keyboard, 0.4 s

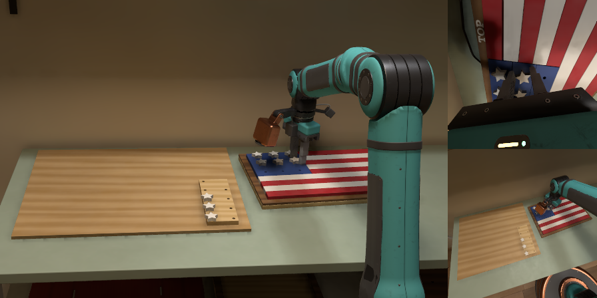R 250 779 1612, 1 100 0, 52 0 -86, 31. Camera 823, 2 43 90, 100 -5 0

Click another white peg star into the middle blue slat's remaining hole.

> f9 x10
